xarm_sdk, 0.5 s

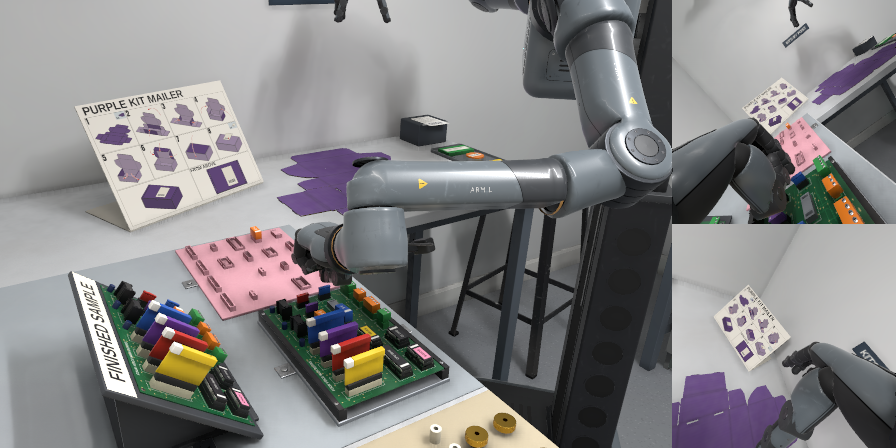R 507 -196 1239, 0 0 -100, 100 0 0, 96, tips 17 -13 122, 29 106 123, 6 107 125, -18 107 121. L 392 499 916, 27 -29 -92, -66 64 -40, 0, tips 23 -44 81, 24 -48 123, 6 -44 75, -13 -40 67. Base. Camera 159 1225 1342, 26 -88 -41, -96 -28 0
right.set_servo_cartesian([507.5, -196.3, 1239.0, -180.0, 0.0, 90.0])
right.set_gripper_position(850)
right.move_thumb(16.8, -12.7, 121.9)
right.move_index(29.1, 106.0, 123.5)
right.move_middle(5.6, 107.0, 124.6)
right.move_ring(-18.0, 106.8, 121.1)
left.set_servo_cartesian([392.2, 499.2, 916.1, -156.7, -1.2, -134.5])
left.set_gripper_position(0)
left.move_thumb(23.3, -44.0, 80.8)
left.move_index(23.6, -48.1, 123.3)
left.move_middle(5.6, -44.2, 74.8)
left.move_ring(-13.1, -39.8, 66.8)
base.move(0.0, 0.0, 0.0)

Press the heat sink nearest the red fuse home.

right.set_servo_cartesian([507.7, -196.2, 1238.8, -180.0, 0.0, 90.0])
left.set_servo_cartesian([392.0, 499.7, 918.4, -156.6, -1.2, -134.5])
left.move_thumb(23.3, -44.1, 80.8)
left.move_index(23.6, -47.7, 124.3)
left.move_middle(5.6, -44.2, 74.7)
left.move_ring(-13.0, -39.8, 66.7)
